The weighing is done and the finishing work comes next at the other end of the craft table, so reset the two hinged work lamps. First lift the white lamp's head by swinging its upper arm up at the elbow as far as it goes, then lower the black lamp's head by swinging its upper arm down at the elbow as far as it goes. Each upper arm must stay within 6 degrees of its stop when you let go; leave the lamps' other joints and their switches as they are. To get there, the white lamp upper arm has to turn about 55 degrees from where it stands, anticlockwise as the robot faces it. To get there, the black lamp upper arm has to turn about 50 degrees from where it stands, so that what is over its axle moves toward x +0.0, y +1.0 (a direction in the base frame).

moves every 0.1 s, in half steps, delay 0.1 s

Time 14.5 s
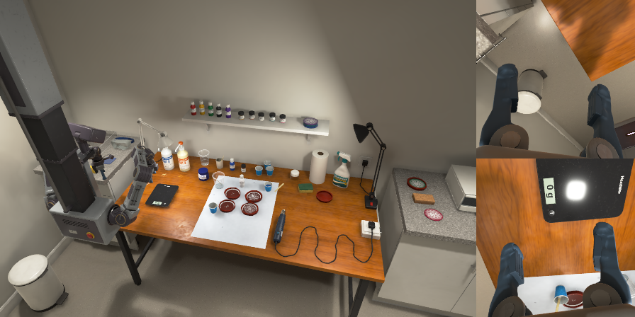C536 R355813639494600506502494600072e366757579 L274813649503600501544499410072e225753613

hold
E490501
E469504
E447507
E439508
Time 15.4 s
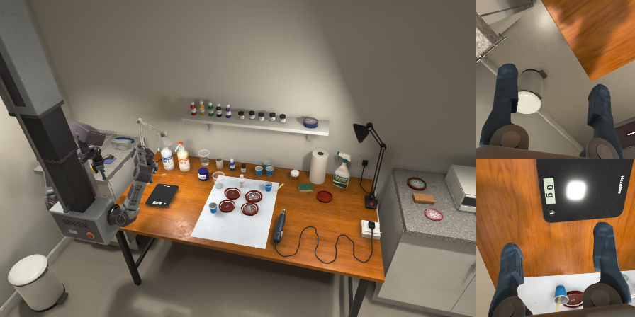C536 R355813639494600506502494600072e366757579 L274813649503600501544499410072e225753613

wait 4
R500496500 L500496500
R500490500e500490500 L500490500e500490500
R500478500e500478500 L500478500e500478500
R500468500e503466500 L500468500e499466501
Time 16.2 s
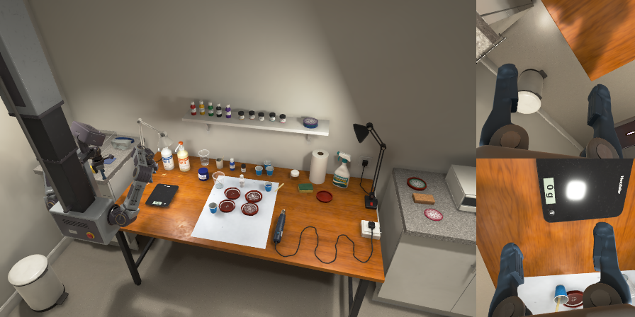C536 R355812639494600506502494600072e366755578 L274812649503600501544499410072e225751613

R500458500e501456501 L500458500e499456501
R500448500e499450501 L500448500e501450499
R500438500e492444500 L500438500e503446495
R500438500e492444500 L500438500e505446493
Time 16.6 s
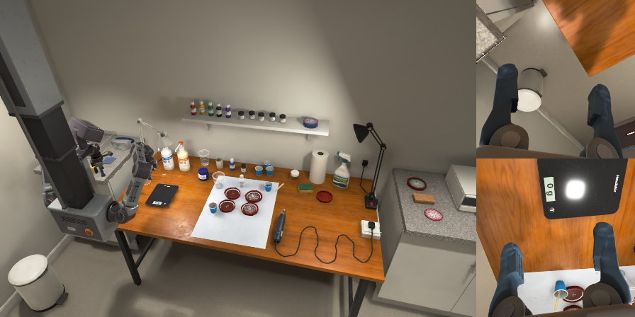C536 R355804639494600506502494600072e366747578 L274804649503600501544499410072e225743613

R500444500e494446500 L500444500e503448497
R500448500e500448500 L500448500e501448499
R500448500e500448500 L500448500e500448500
R500446500e500448500 L500448500e500448500
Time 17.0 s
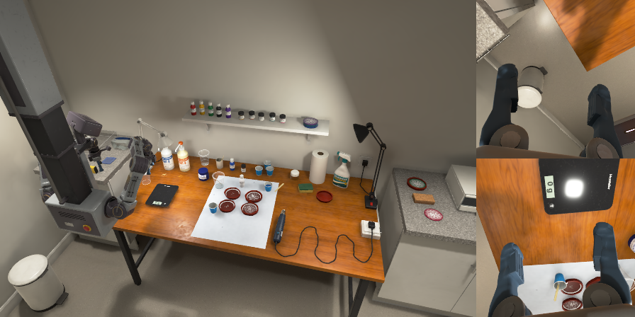C536 R355794639494600506502494600072e365738578 L274794649503600501544499410072e225734612

R500450500e500448500 L500450500e499448501
R500448500e500448500 L500448500e500448500
R500450500e501448501 L500450500e500448500
R500446500e500448500 L500446500e500448500
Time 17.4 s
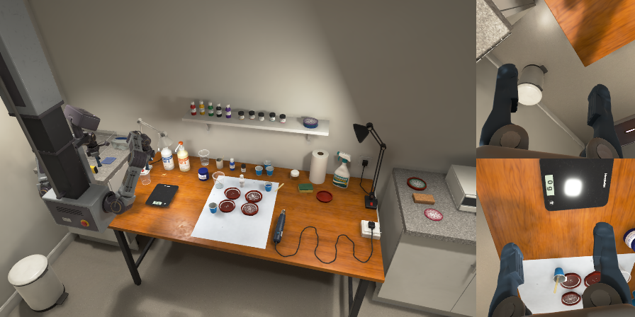C536 R355785639494600506502494600072e365729578 L274785649503600501544499410072e225725612

R500448500e501448501 L500448500e501448501
R500446500e500448500 L500446500e500448500
R500450500e500448500 L500450500e500448500
R500452500e500450500 L500452500e499450501
